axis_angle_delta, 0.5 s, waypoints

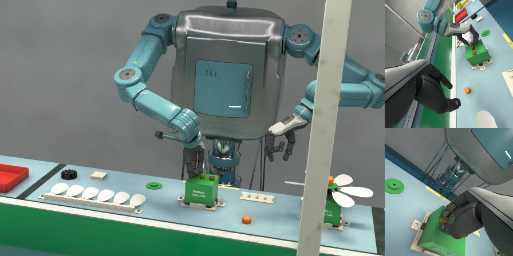R 372 -36 100, 1 0 -100, -98 21 -1, 11, tips 15 34 124, 24 60 125, 6 60 124. L 407 232 204, 1 0 -100, -47 88 0, 16, tips 15 -25 124, 16 -68 125, 7 -44 74. Base. Camera 2046 339 810, -93 -21 -31, -24 97 5

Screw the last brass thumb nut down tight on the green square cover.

right position: 0.0 0.0 0.0; rotation: 0.01 0.01 -1.00 22.8; gripper: 0.0; thumb: 0.2 1.6 -0.5; index: -0.1 -0.6 -0.2; middle: 0.0 -0.6 -0.2
left position: 0.0 0.0 0.0; gripper: 1.5; thumb: 0.0 0.0 0.0; index: 0.0 0.0 0.0; middle: 0.0 0.0 0.0
base: 0.0 0.0 0.0
